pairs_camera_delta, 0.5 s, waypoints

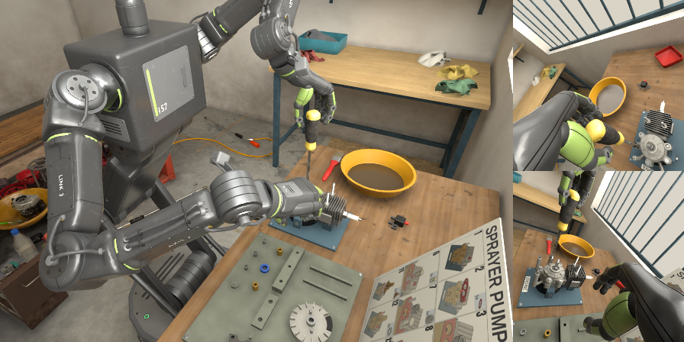R 81 85 667, 17 57 80, 83 -52 20, 45, tips 15 16 124, 24 77 125, 6 77 125, -10 41 66, -22 39 59. L 135 -119 778, 2 80 60, -94 22 -27, 46, tips 15 -16 124, 21 -78 126, 4 -78 125, -13 -78 122, -28 -80 109. Base. Camera 1476, -2 -80 -60

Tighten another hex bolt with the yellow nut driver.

R: position x=+0 y=+0 z=+0 thumb thumb_x=+0 thumb_y=-1 thumb_z=+0 index index_x=+0 index_y=+1 index_z=+0 middle middle_x=+0 middle_y=+0 middle_z=+0 ring ring_x=+0 ring_y=+0 ring_z=+0 little little_x=+1 little_y=+0 little_z=+0 | L: position x=+0 y=+3 z=-3 rotation rx=+0.1 ry=+0.0 rz=+0.1 grip=+1 thumb thumb_x=+0 thumb_y=+0 thumb_z=+0 middle middle_x=+0 middle_y=-1 middle_z=+0 ring ring_x=+0 ring_y=+1 ring_z=+0 little little_x=+0 little_y=+1 little_z=+0 | base forward=+0 left=+0 turn_left=-0.1
